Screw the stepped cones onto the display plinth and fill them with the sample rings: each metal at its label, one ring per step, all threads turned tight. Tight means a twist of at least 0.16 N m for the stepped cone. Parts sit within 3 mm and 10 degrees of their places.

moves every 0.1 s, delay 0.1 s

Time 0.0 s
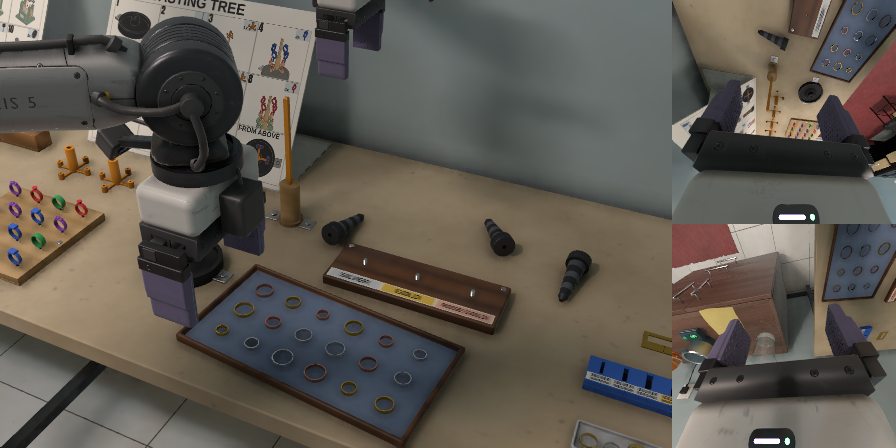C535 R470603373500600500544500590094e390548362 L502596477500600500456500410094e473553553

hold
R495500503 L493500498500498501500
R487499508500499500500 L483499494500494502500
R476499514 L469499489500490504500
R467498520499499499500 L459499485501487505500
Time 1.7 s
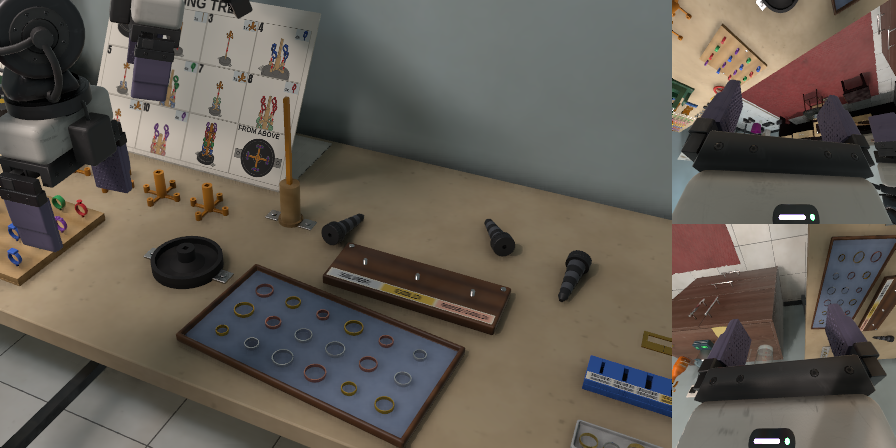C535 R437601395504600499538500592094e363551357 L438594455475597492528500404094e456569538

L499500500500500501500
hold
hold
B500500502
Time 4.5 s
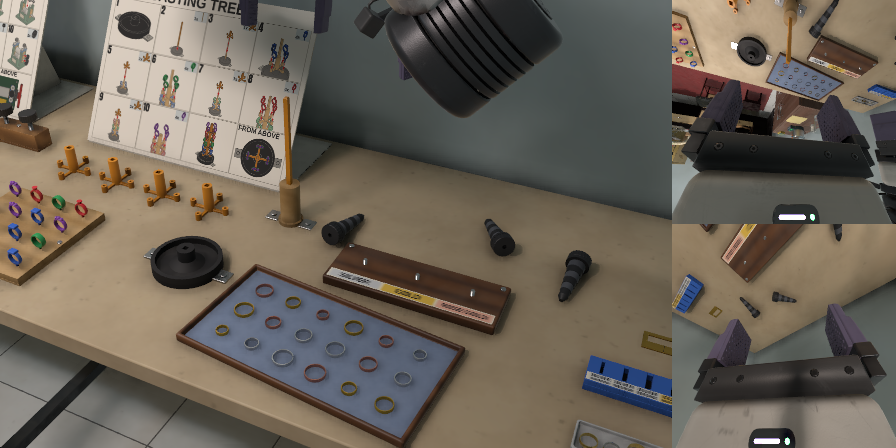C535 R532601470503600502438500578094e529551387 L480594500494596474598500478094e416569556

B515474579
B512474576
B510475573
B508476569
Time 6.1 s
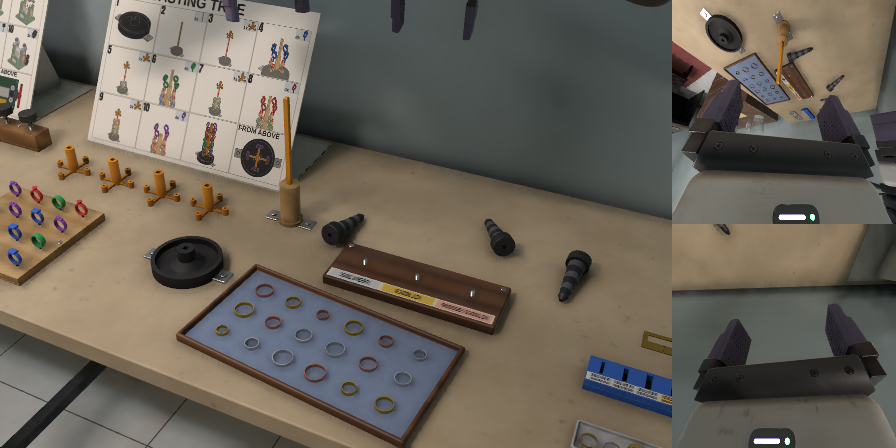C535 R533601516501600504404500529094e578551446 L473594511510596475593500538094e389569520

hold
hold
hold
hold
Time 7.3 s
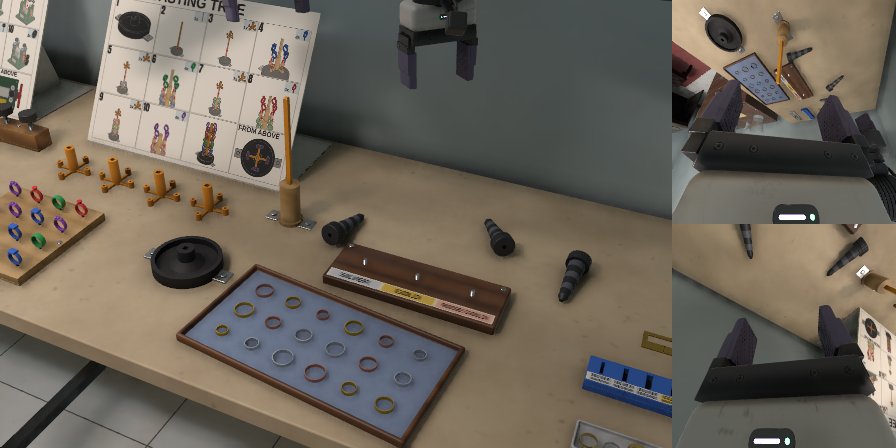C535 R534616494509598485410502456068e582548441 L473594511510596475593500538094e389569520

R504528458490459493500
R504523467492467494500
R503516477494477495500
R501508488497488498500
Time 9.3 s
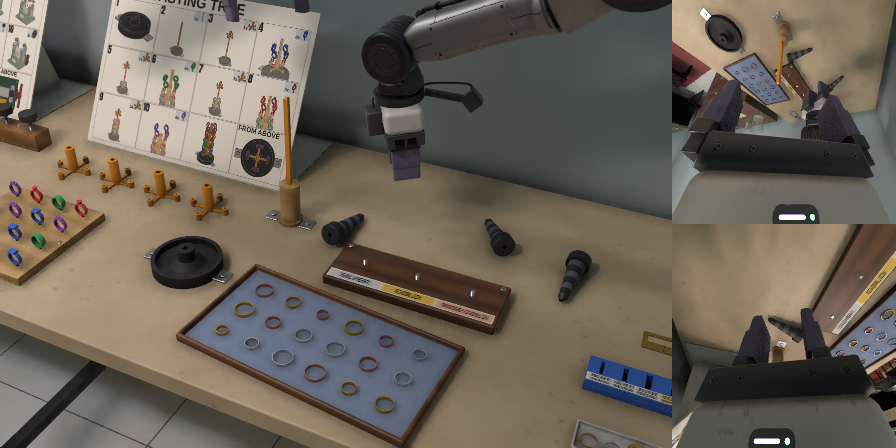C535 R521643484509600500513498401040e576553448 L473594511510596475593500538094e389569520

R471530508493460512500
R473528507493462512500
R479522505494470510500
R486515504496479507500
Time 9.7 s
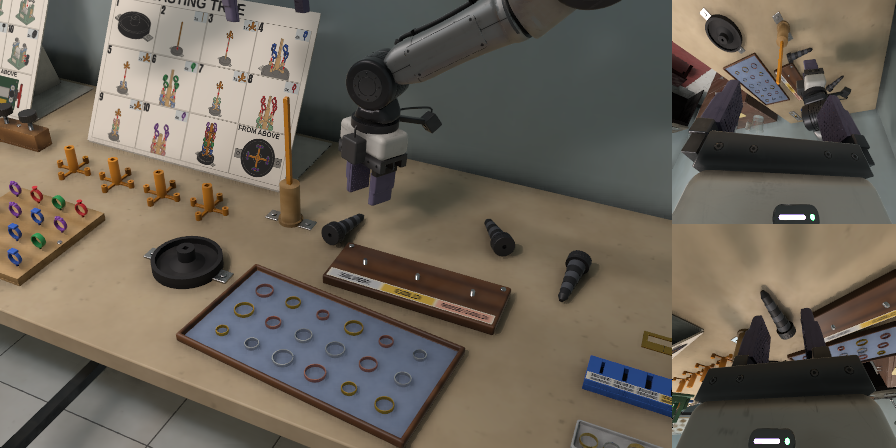C535 R508656487493599491567498426040e567557462 L473594511510596475593500538094e389569520

R493507502498489503500
R497502500499496501500
R500500499
hold
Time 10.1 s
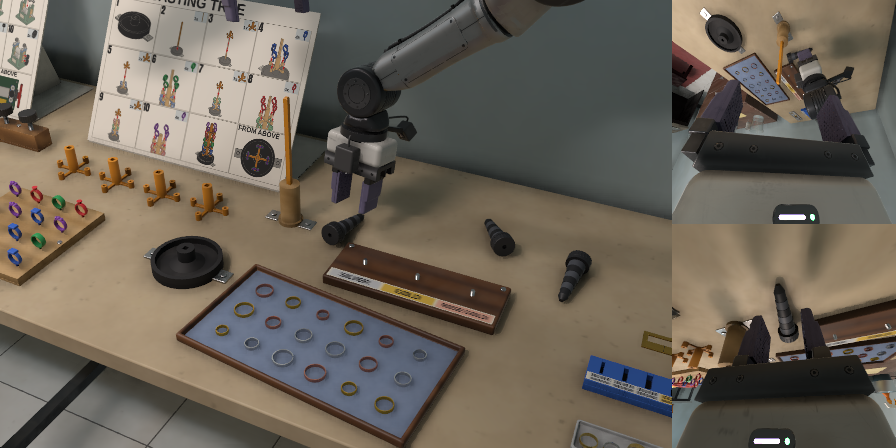C535 R504660488489598485581500441040e562558468 L473594511510596475593500538094e389569520

hold
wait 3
R499510499500500500494
R498519499
R497522499
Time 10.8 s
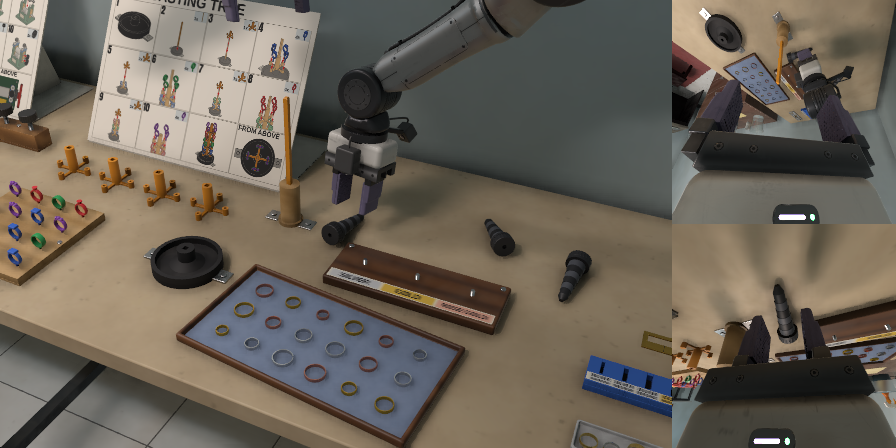C535 R504663488489598485581500441040e559560468 L473594511510596475593500538094e389569520

R498519500
R499512499
R500504500
hold
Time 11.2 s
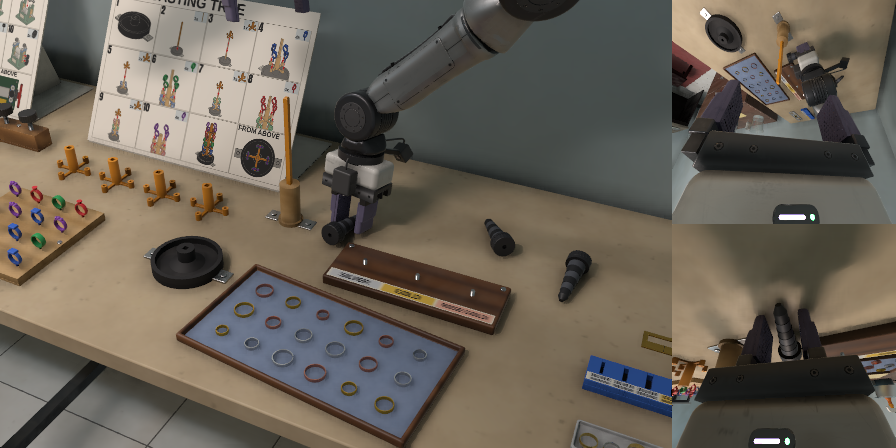C535 R503670488488598485581500441034e555563468 L473594511510596475593500538094e389569520

R501500501500501499466
R500500500
R499500500500500500500
hold
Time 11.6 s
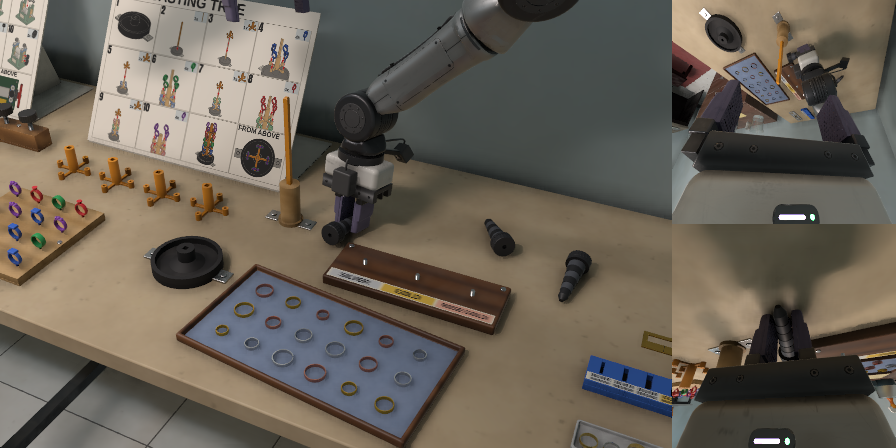C535 R503670488489598485580499440019e555563468 L473594511510596475593500538094e389569520

R500500500
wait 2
R500489500502499499500
R501476500504498498500
R503462498507497495500
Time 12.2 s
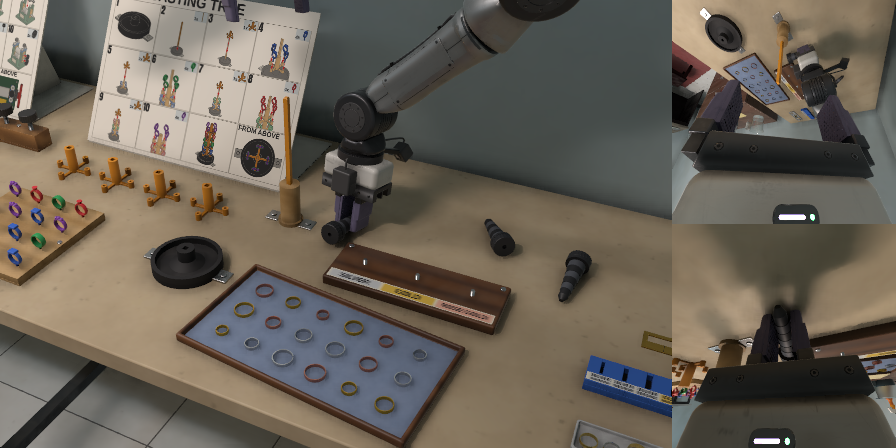C535 R503666488490599487581500441018e559561467 L473594511510596475593500538094e389569520

R503456494512496492500e526484495
R504463488520494487500e519491489
R505473484527493483500e509502479
R504478480532492482500e501510472
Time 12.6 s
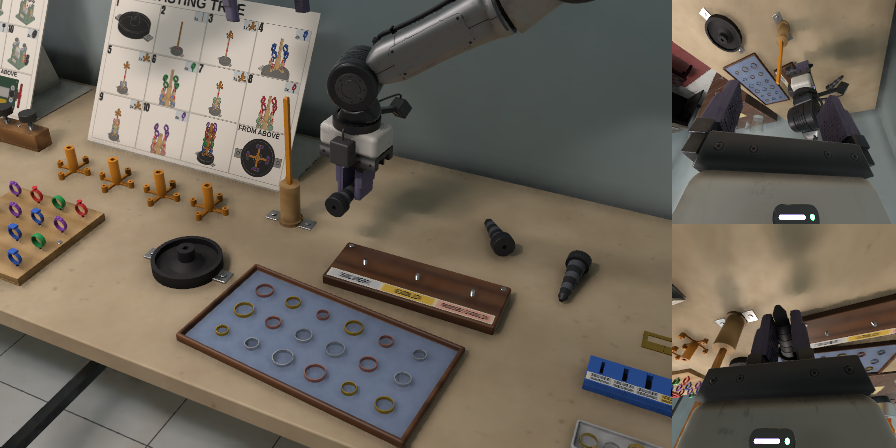C535 R505650485506599510585500448018e567557461 L473594511510596475593500538094e389569520

R505478478535491482500
R505479477538491483500
R505483474540491483500
R504489473542490484500
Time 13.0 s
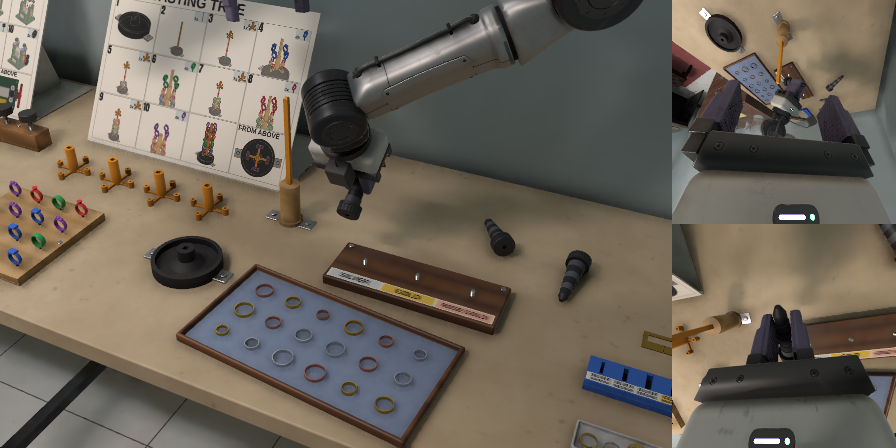C535 R507642477524581554591501458018e566561451 L473594511510596475593500538094e389569520

R502496474543490486500e473522457
R501503475541490488500e467522449
R500510476535491489500e462519453
R500515482525493492500e461516466
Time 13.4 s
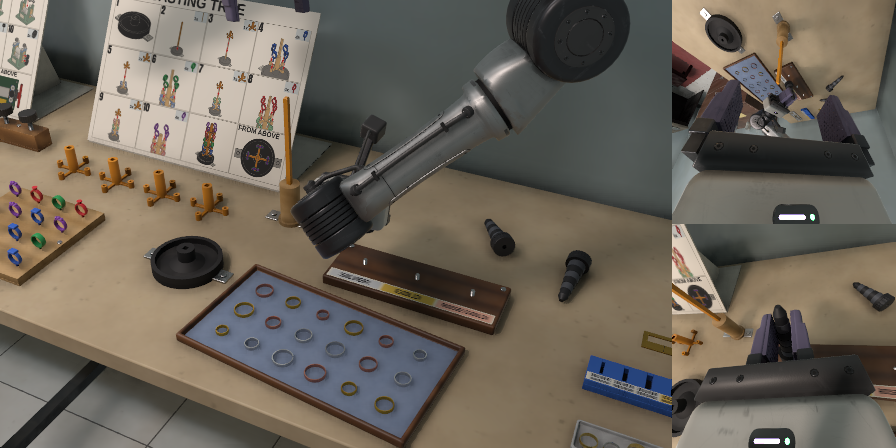C535 R509639466527527592596502472018e554570434 L473594511510596475593500538094e389569520

R500520490512497496500
R501519496
R500511500
hold
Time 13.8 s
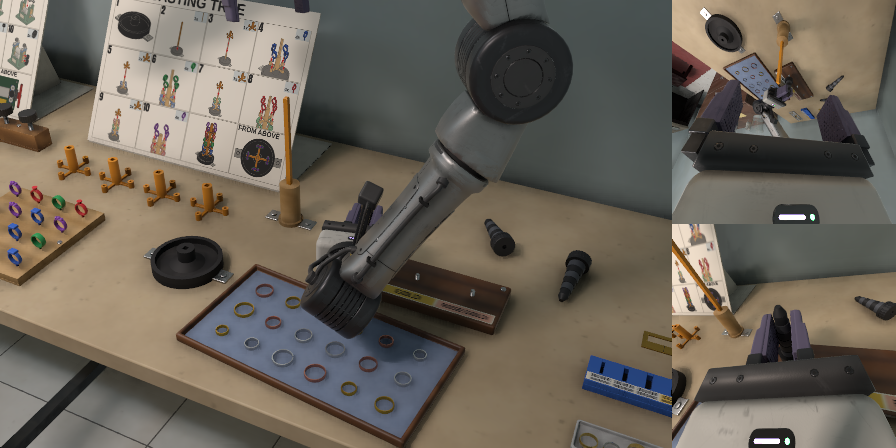C535 R508648461522503598598500478018e539576425 L473594511510596475593500538094e389569520

hold
hold
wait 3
R500502500
R501505501500500501500
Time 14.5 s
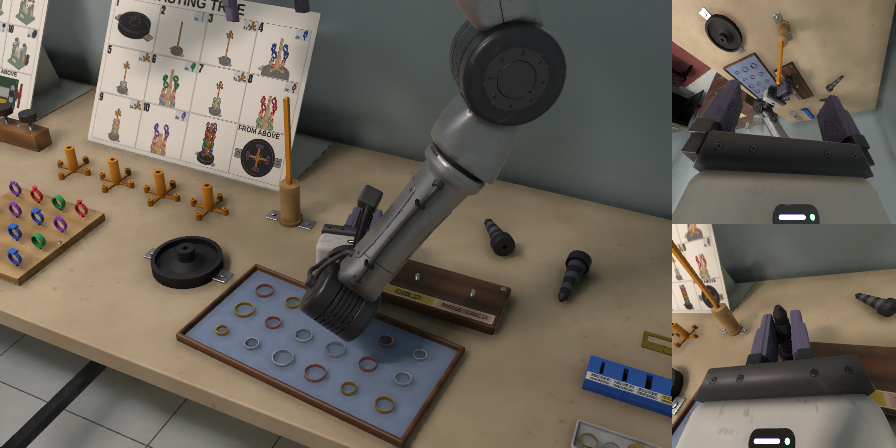C535 R508648461522504597598500478018e539576425 L473594511510596475593500538094e389569520

R500506501
R500505500
R500504499
R500505500
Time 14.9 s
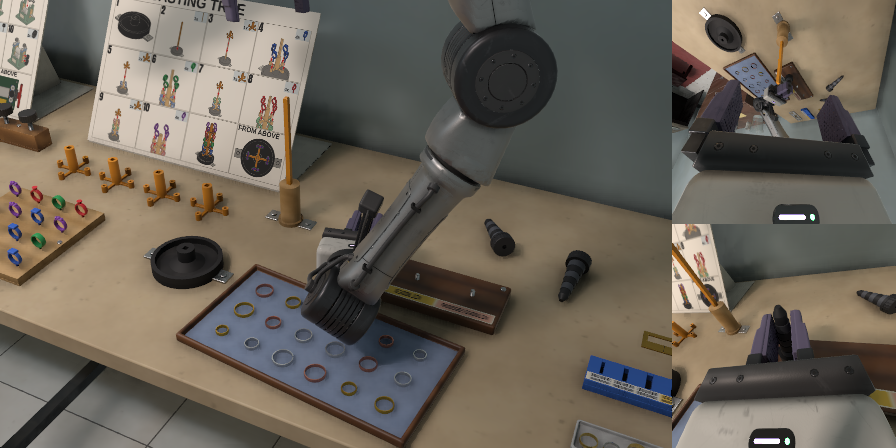C535 R509650461522503597598501478018e537577425 L473594511510596475593500538094e389569520

hold
hold
R500504502
R501502503
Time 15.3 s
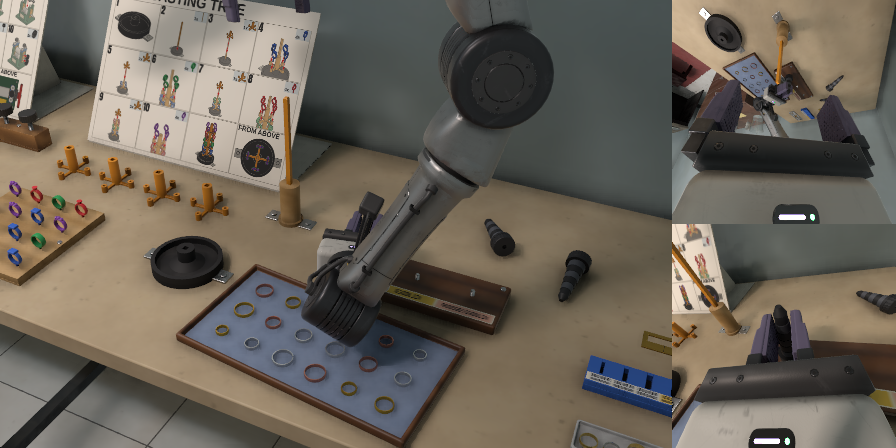C535 R509650461522502597597501478018e537577425 L473594511510596475593500538094e389569520

R500502503
R499502503
R497502502
R497502501
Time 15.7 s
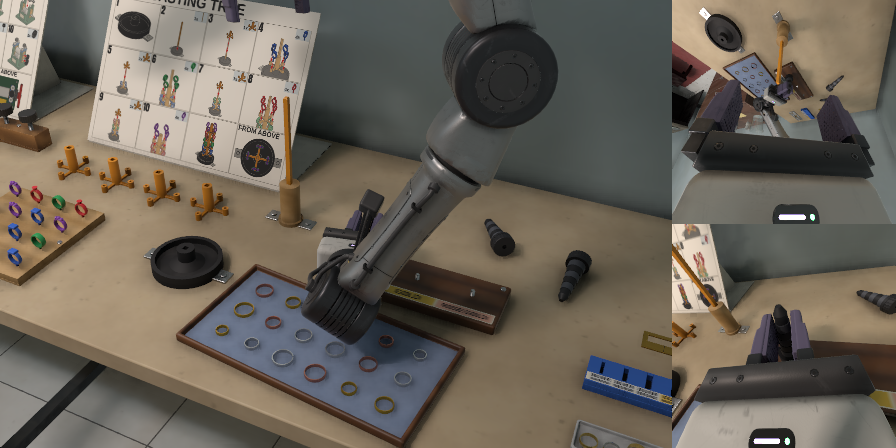C535 R509650461522504597597501478018e537577425 L473594511510596475593500538094e389569520

R498501498
R498500497
R498500497
R499500496
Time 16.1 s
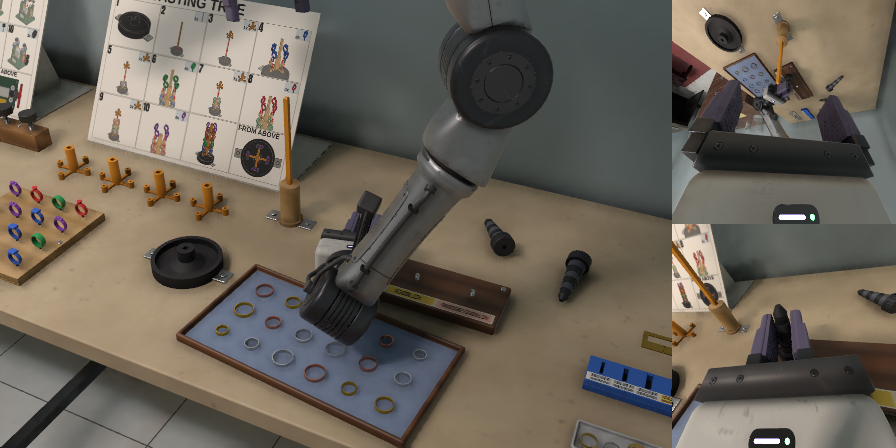C535 R508650461522503597597500478018e536577425 L473594511510596475593500538094e389569520

R500500496
R502500496
R503500497
R503500498
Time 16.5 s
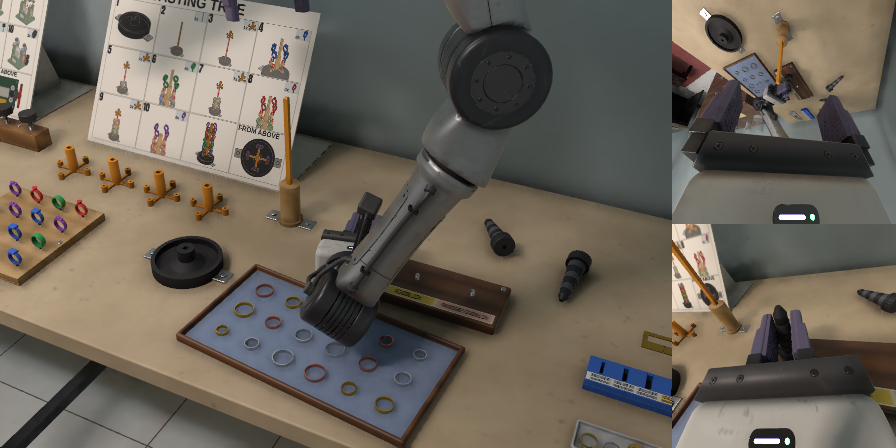C535 R508650461522503597598501478018e536577425 L473594511510596475593500538094e389569520

R503500499
R504500500
R504500501
R503500502
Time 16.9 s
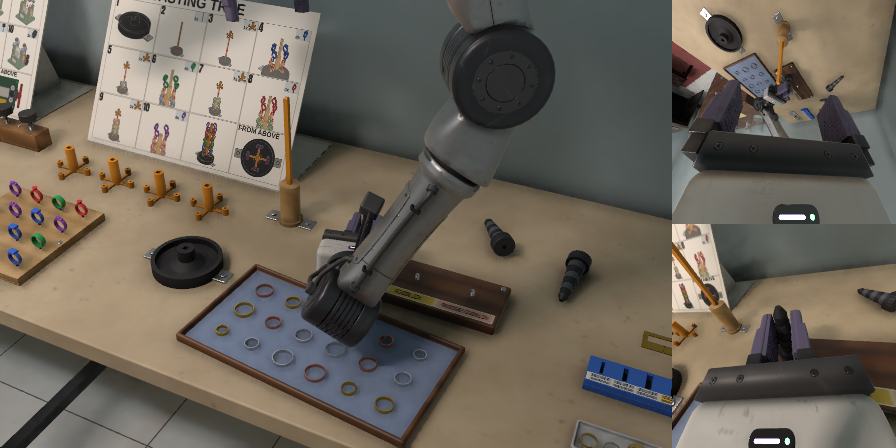C535 R509650461522504598598502478018e537577425 L473594511510596475593500538094e389569520

R502500502
R501500502
R501501501
R500503499
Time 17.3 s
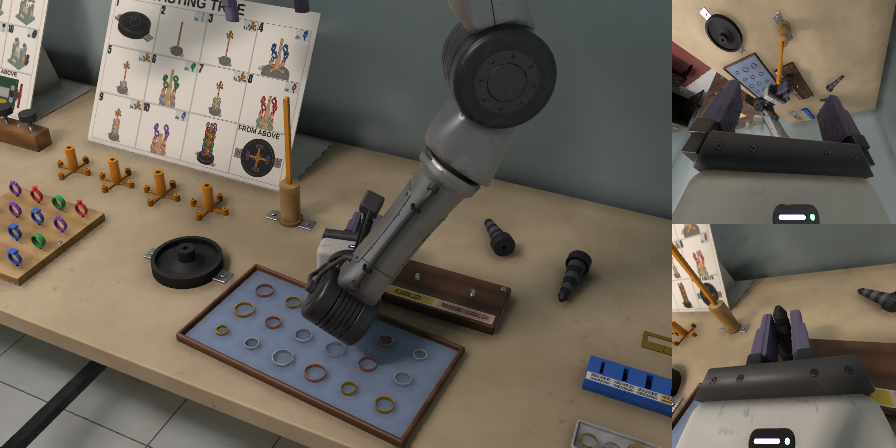C535 R508650461522504597598501478018e537577425 L473594511510596475593500538094e389569520

hold
hold
hold
R500500499
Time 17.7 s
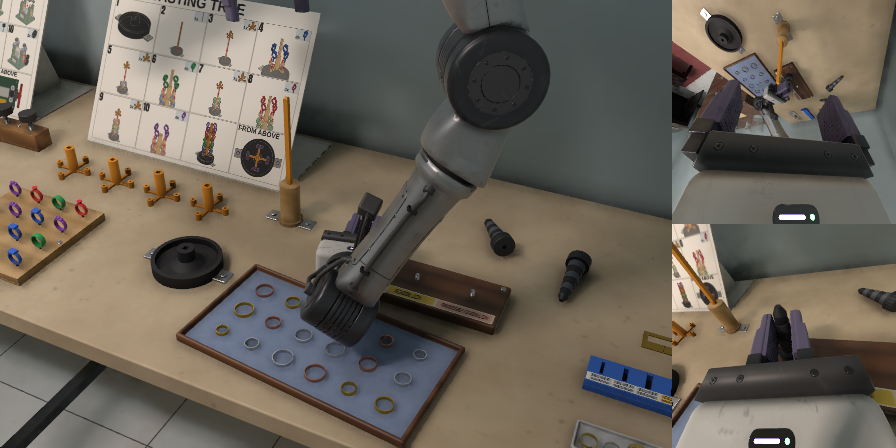C535 R508651461522504597598501478018e536577425 L473594511510596475593500538094e389569520

hold
hold
hold
R500500499500500500514
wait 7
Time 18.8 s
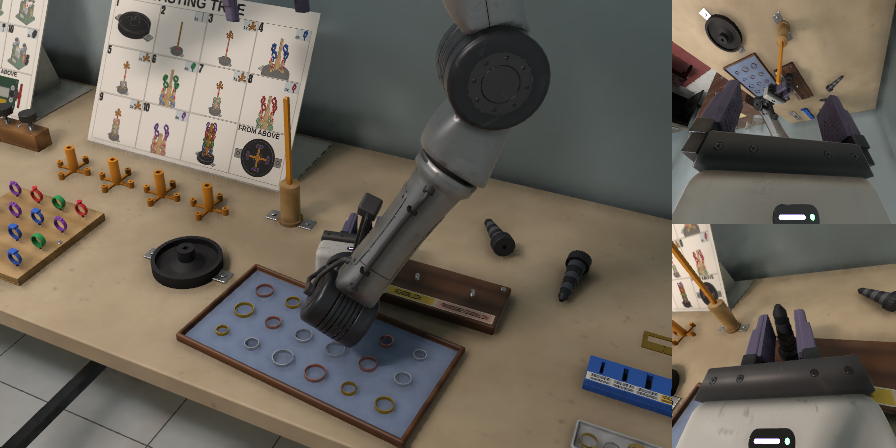C535 R508651461522504597598501478031e536577425 L473594511510596475593500538094e389569520

hold
hold
R501502501491500501500
R502504502481500503500
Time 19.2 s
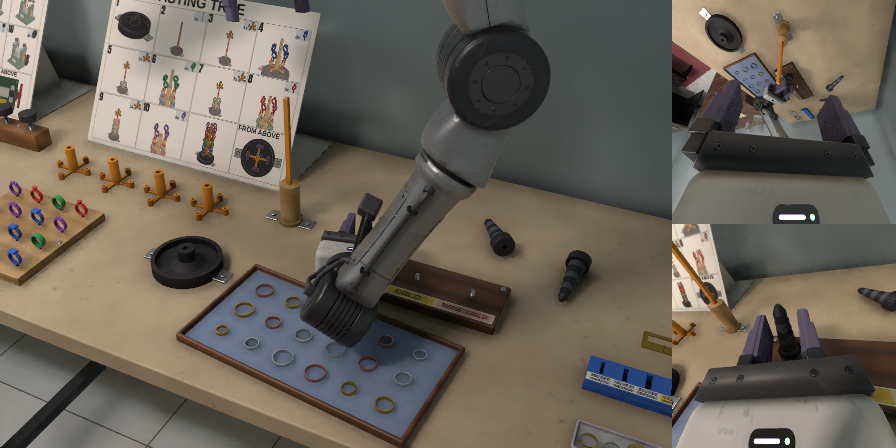C535 R508651461522509597597501478032e538576425 L473594511510596475593500538094e389569520

R503505503470500506500
R502506502462500508500e549479508
R501507501458500508500e545478512
R500507500457500509500e538479515
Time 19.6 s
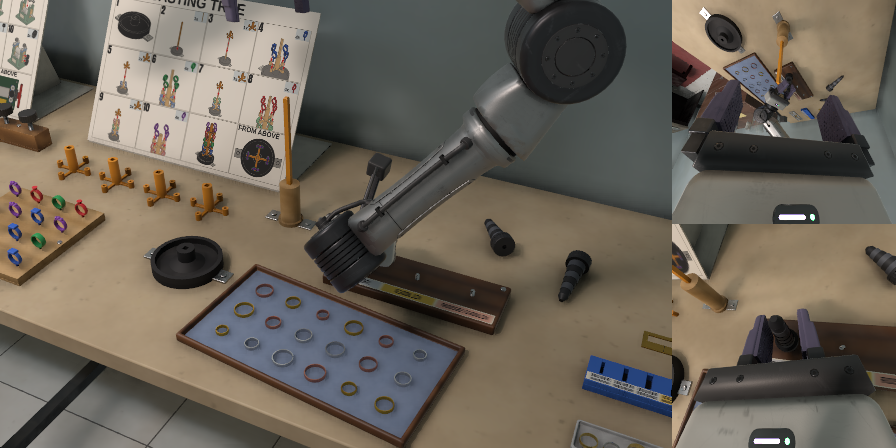C535 R509653462520552583597499477032e553570426 L473594511510596475593500538094e389569520

R499506498459500509500e530481519
R499506498461499508500e522485516
R498505497464493506500e517488520
R498504496468484504500
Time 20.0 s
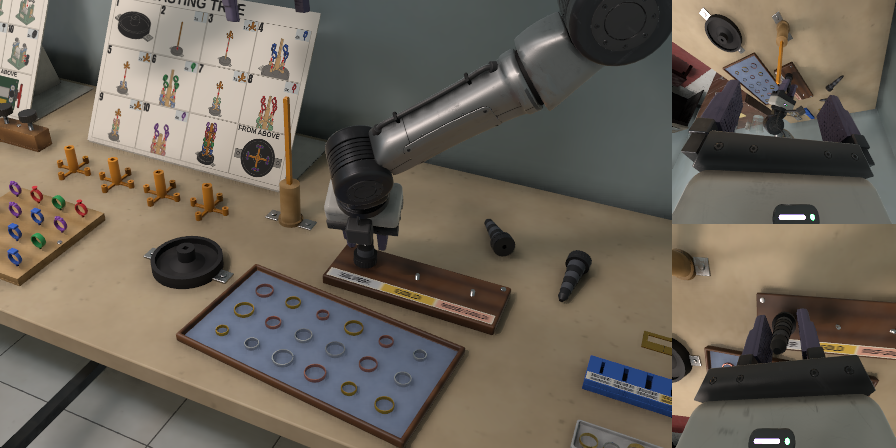C535 R509656461509592538598499479032e566563432 L473594511510596475593500538094e389569520

R499503498476470501500
R499503500485457499500
R501503498491450497500
R502503498493448496500e495494536
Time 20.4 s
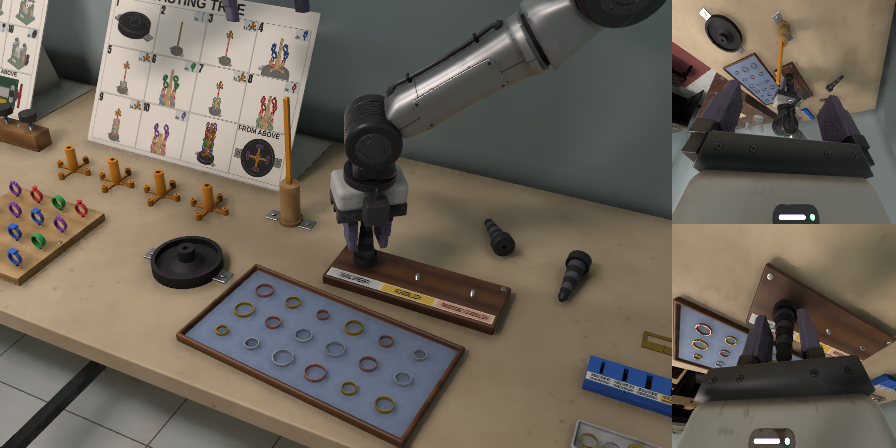C535 R508657460497600508592500540032e570557453 L473594511510596475593500538094e389569520

R502502500494457496500e495497521
R501502500495469496500e495500512
R501501499498482498500
R501501500500493499500
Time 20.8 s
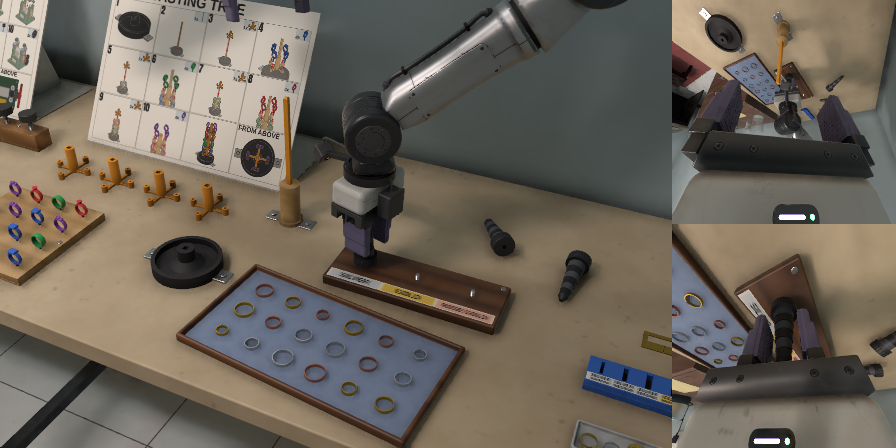C535 R508658460500600500562500578032e569556460 L473594511510596475593500538094e389569520

hold
hold
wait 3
R499500501
R498500501500500500467
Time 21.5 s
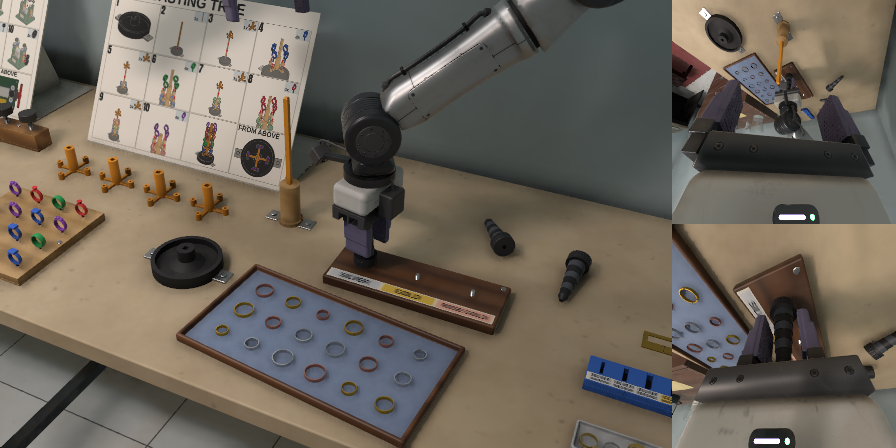C535 R508658460500600500561499579032e569557460 L473594511510596475593500538094e389569520

hold
hold
hold
hold
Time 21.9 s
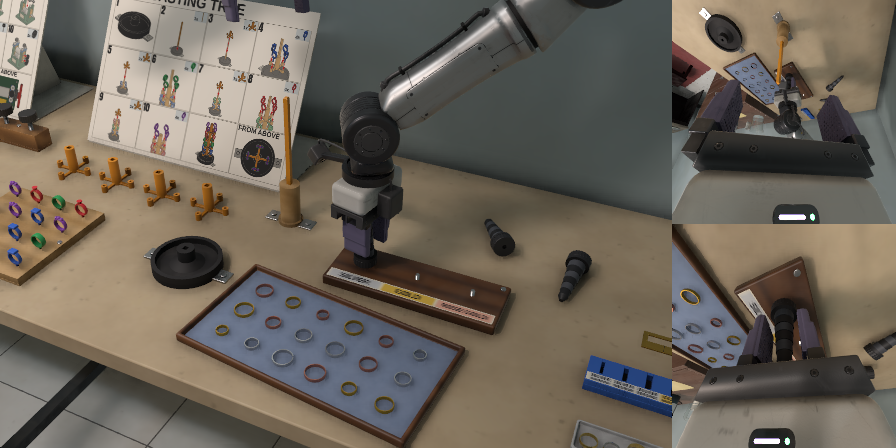C535 R508658460500600500561499579024e568557460 L473594511510596475593500538094e389569520

hold
hold
hold
R500500500500504500500
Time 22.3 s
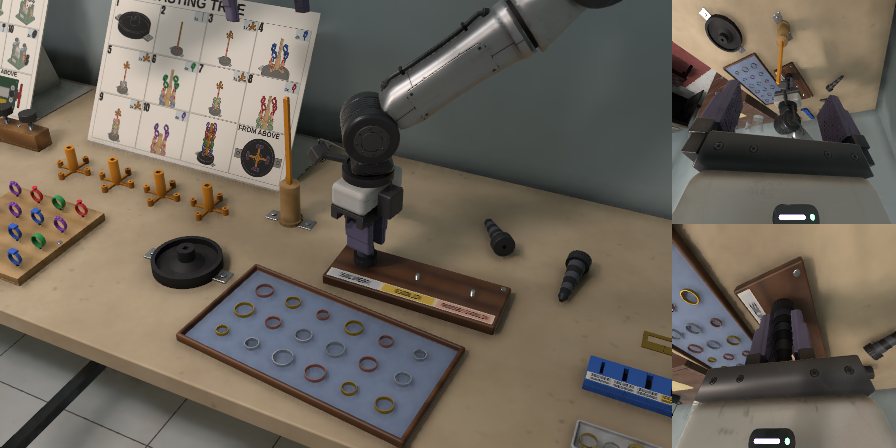C535 R508658460500600500561499579020e568557460 L473594511510596475593500538094e389569520

R499500500500522500500
R499500500500542500500
R499500500500550501500
R499500500500552501500
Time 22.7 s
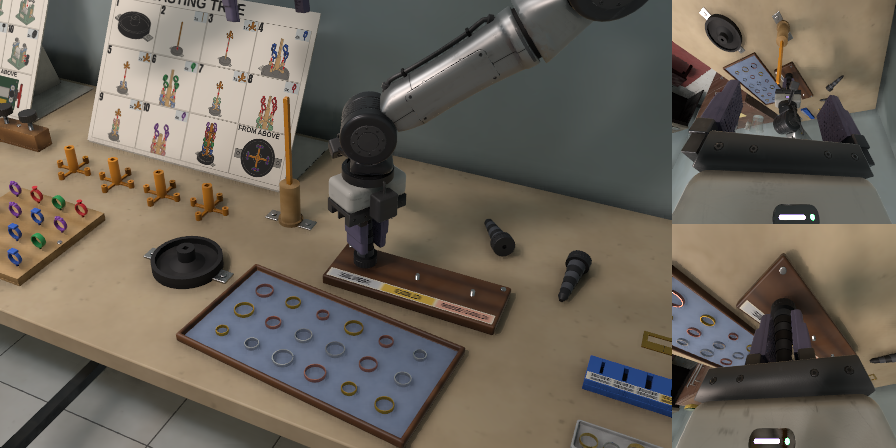C535 R508658460500600500593500538020e569559450 L473594511510596475593500538094e389569520

R499500500500552500500
R499500500500552500500
R499500500500552501500
R500500500500551500500
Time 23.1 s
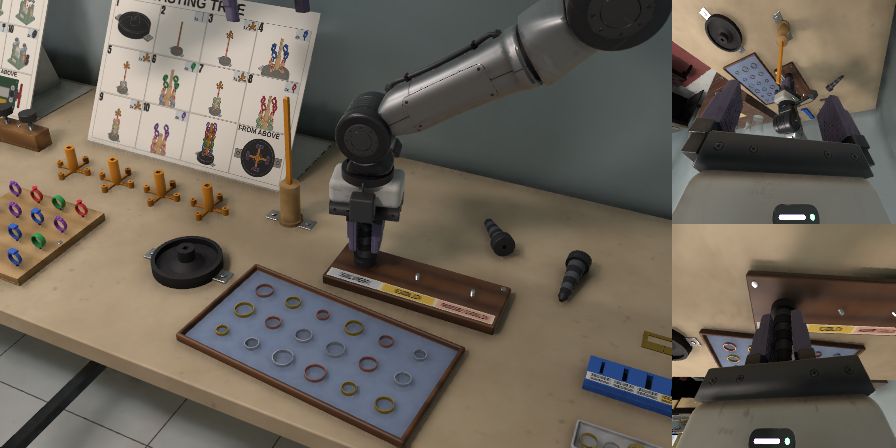C535 R508658460500600500592500460020e568561436 L473594511510596475593500538094e389569520

R500500500500551500500
R500500500501552500500
R500500500501552500500
R500500500500552500500
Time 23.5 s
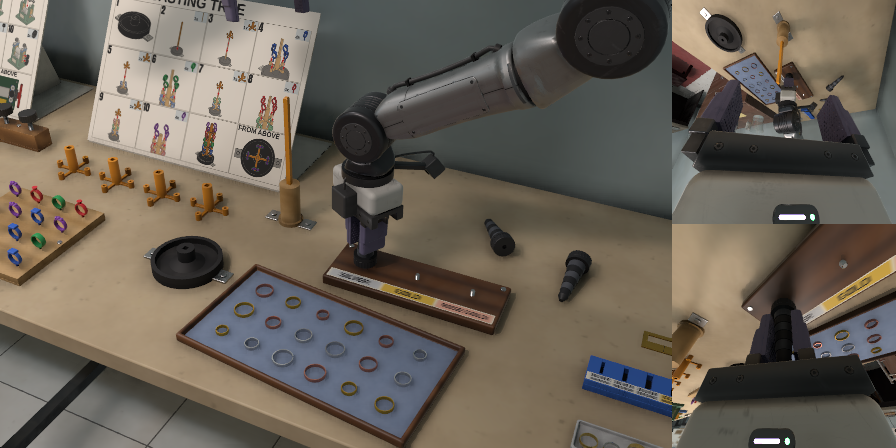C535 R508658460500600500537500407020e564564424 L473594511510596475593500538094e389569520

R500500500500552500500
R500500500501552500500
R500500500501552500500
R500500500500551500500
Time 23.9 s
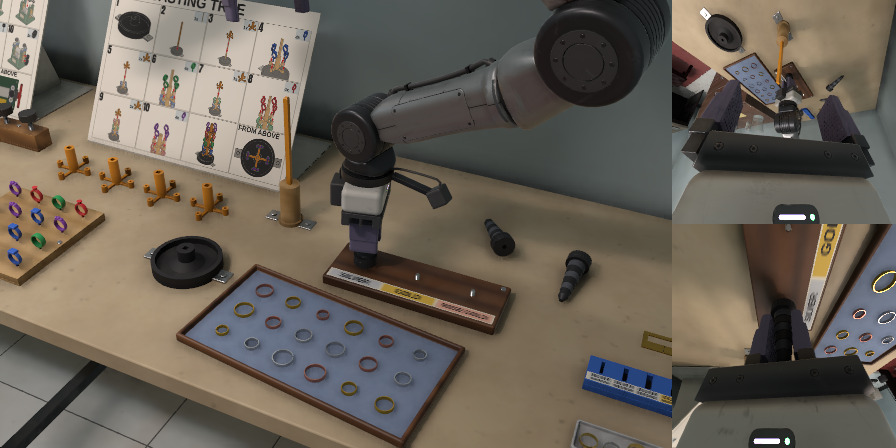C535 R508658460500600500460500408020e557566413 L473594511510596475593500538094e389569520

R500500500500552500500
R500500500500552500500
R500500500500552500500
R500500500500551500500
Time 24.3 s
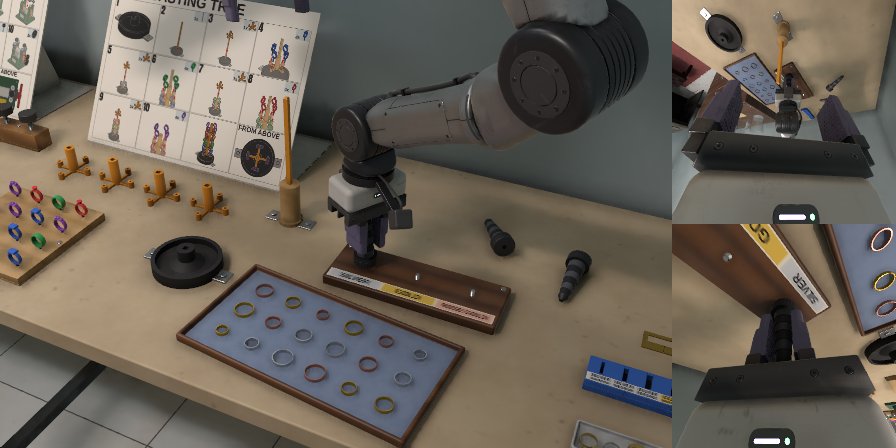C535 R508658460500600500407500464020e546568402 L473594511510596475593500538094e389569520

R499500500500552500500
R499500500500552499500
R499500500500551500500
R499500500500552500500e460502485
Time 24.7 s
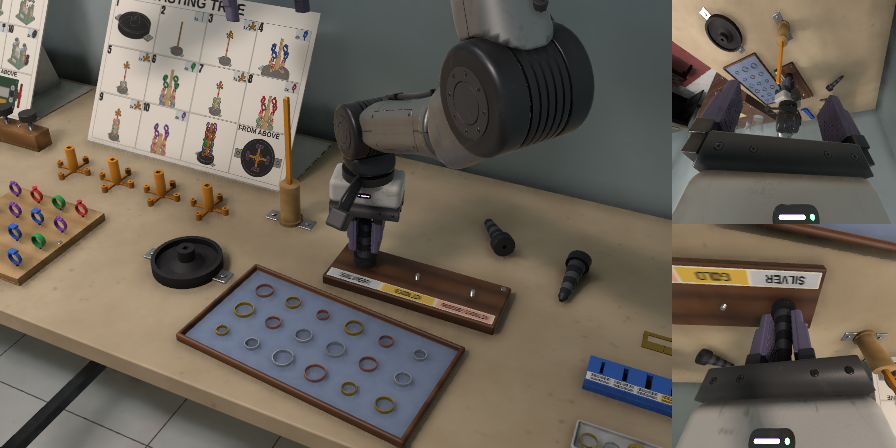C535 R508658460500600500405500532020e535569395 L473594511510596475593500538094e389569520

R499501500500552500500
R499501500500548500500
R499501499500530500500
hold
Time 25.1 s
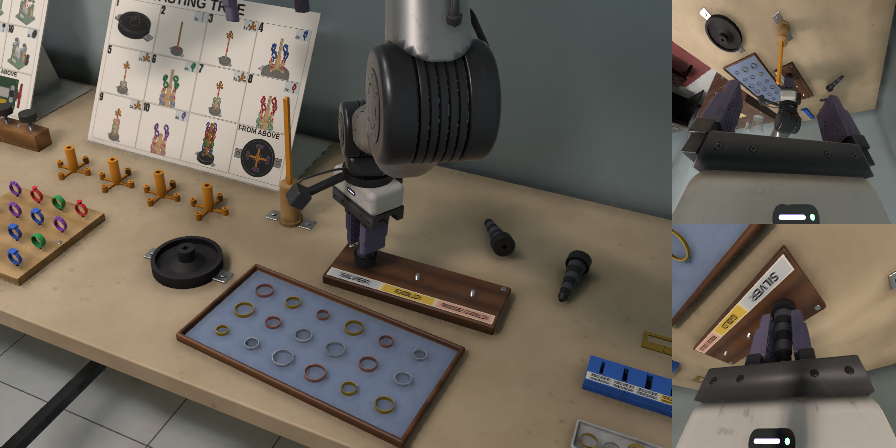C535 R508658460500600500451500587020e516570390 L473594511510596475593500538094e389569520

hold
hold
R500500499500500500500
hold
hold
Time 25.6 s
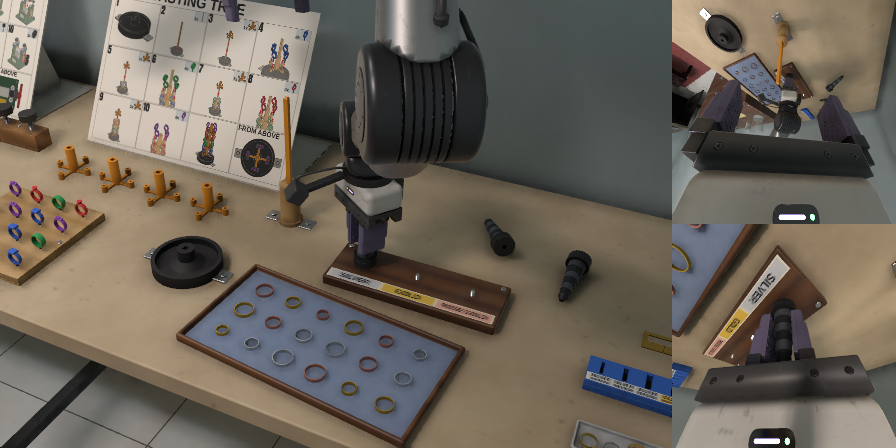C535 R508658460500600500454500589020e513570390 L473594511510596475593500538094e389569520

hold
R500500499500499500511
hold
hold
hold
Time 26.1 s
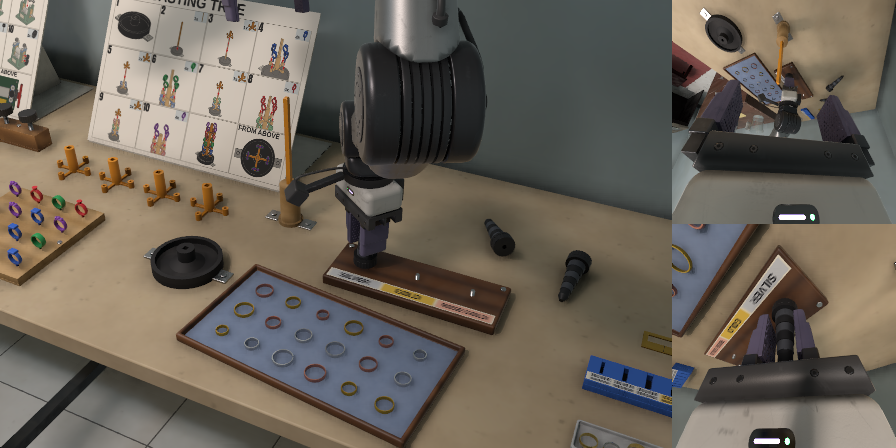C535 R508658459500600500455500589030e513570390 L473594511510596475593500538094e389569520

R499500502500490500500
R499500502500470500500
R500500501500454500500
R500500500500449500500
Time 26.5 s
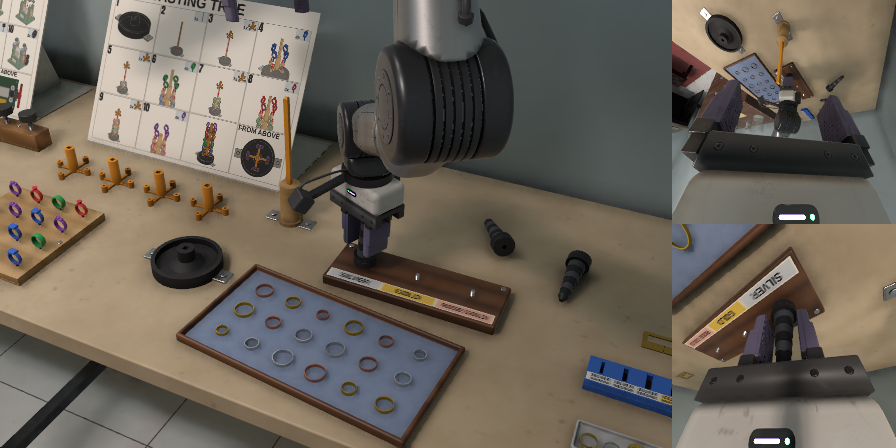C535 R508658460500600500430500572031e518570390 L473594511510596475593500538094e389569520

R499500500500448500500
R500500500500448500500
R500500500500448500500
R500500500499448501500
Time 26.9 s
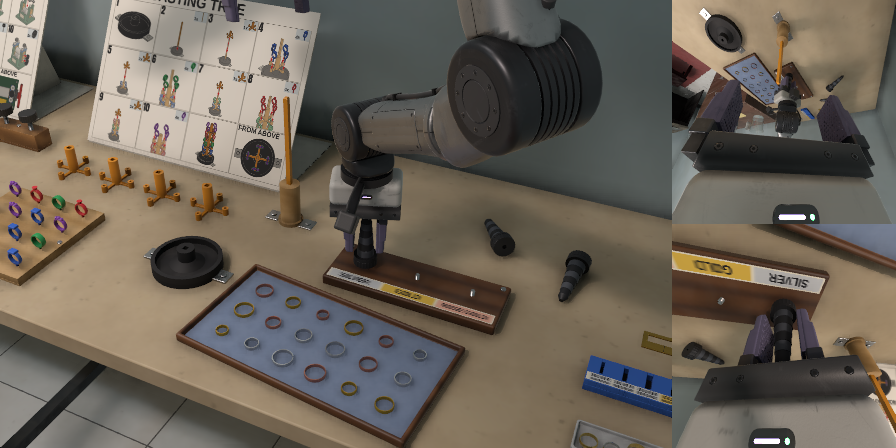C535 R508658460501600500400501500031e536569396 L473594511510596475593500538094e389569520

R500500500499449501500
R501500500500449500500
R500500500500449500500
R500500500499448500500
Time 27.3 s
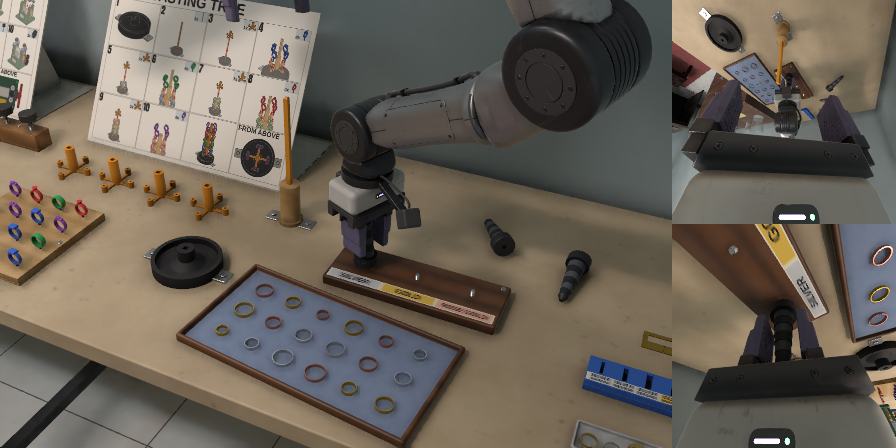C535 R508658460501600500429501429031e550567406 L473594511510596475593500538094e389569520

R500500501499448500500e523495529
R500500500500449501500
R500500500500449501500
R500500500500448500500
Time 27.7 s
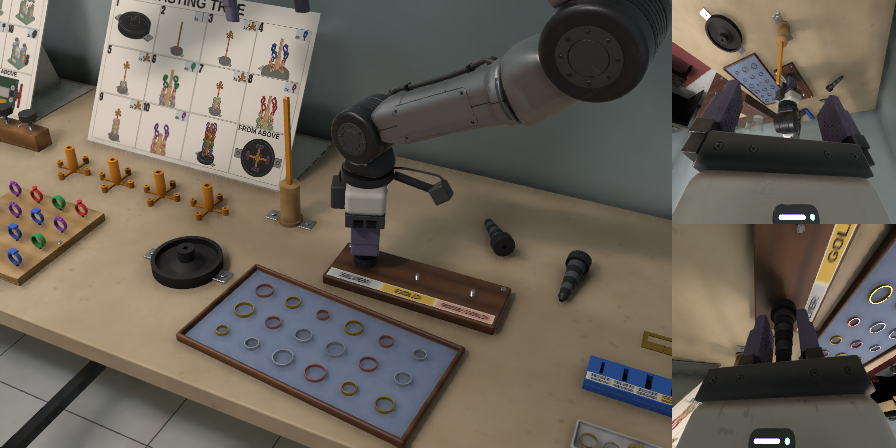C535 R508658460500600500500500400031e560565418 L473594511510596475593500538094e389569520

R500500501500448500500
R500500500499449500500
R500500500499449500500
R500500500500448500500
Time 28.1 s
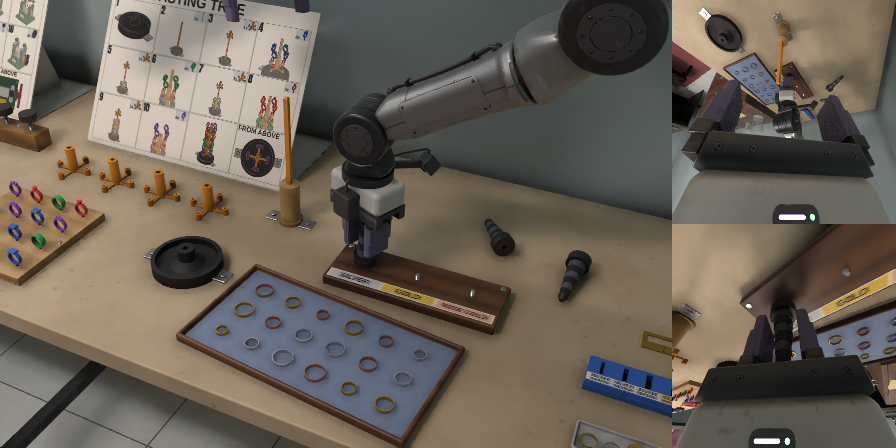C535 R508658460500600500571500430031e566563429 L473594511510596475593500538094e389569520

R500500500500448500500
R499500500500448500500
R500500501499448500500
R500499500499449500500
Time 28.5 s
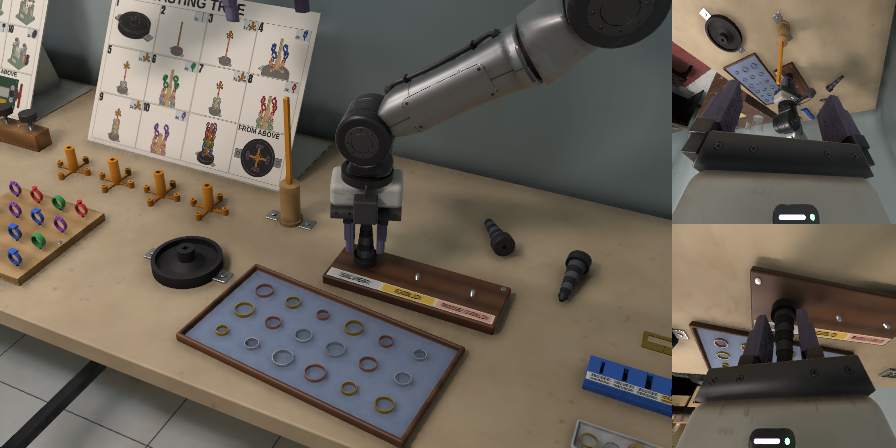C535 R508658460500600500599500511031e569560445 L473594511510596475593500538094e389569520

R500499500500449500500
R500500500500448500500
R500500501499457500500
R500500501499477500500
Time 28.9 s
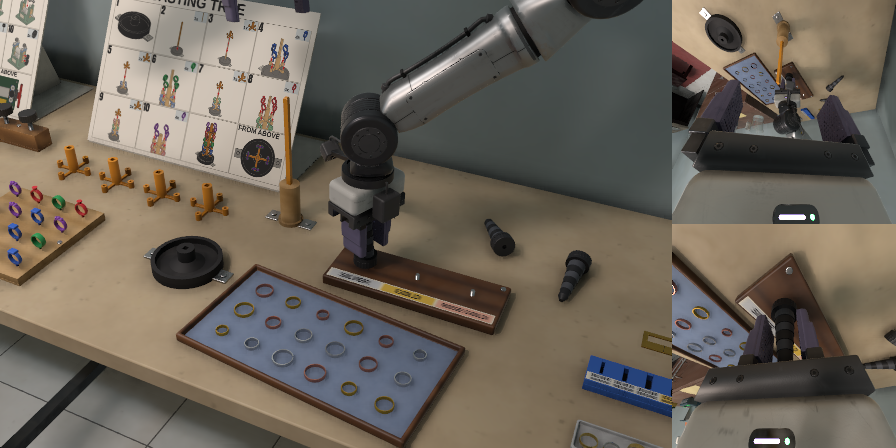C535 R508658460500600500566500575031e569557458 L473594511510596475593500538094e389569520

hold
hold
hold
R500500500500500500469
hold
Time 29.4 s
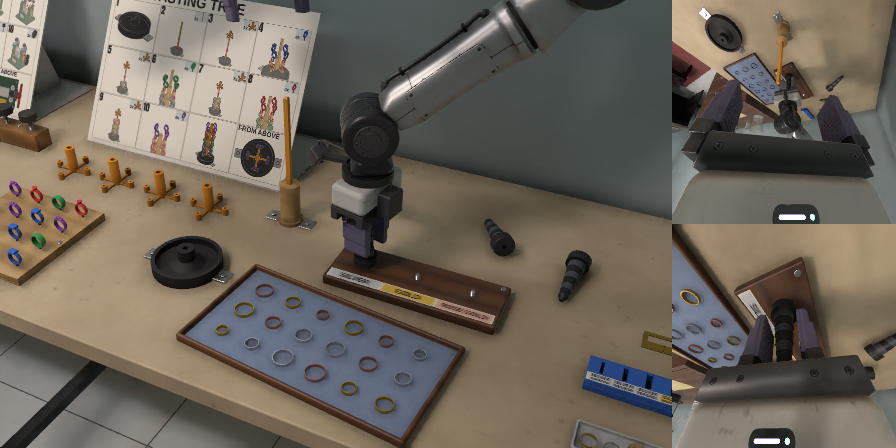C535 R508658460500600500561500579031e568557460 L473594511510596475593500538094e389569520

hold
hold
hold
hold
hold
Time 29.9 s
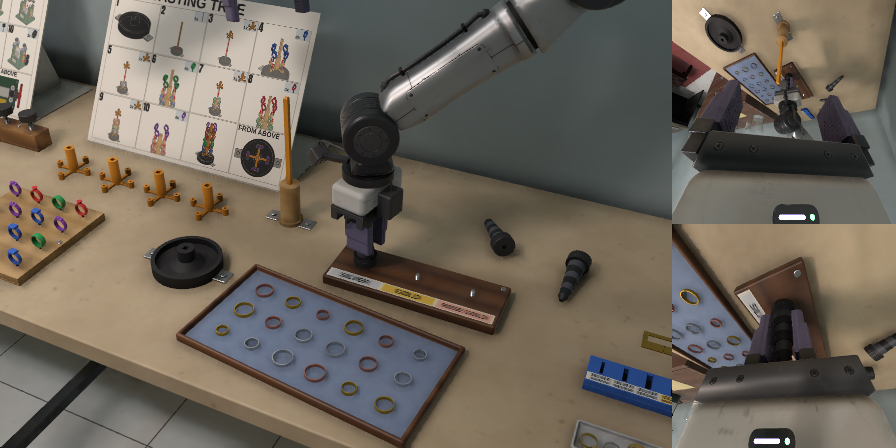C535 R508658460500600500561500579020e568557460 L473594511510596475593500538094e389569520

hold
R500500500500509500500
R500500500500529500500
R500500500500545500500
R500500500500551500500
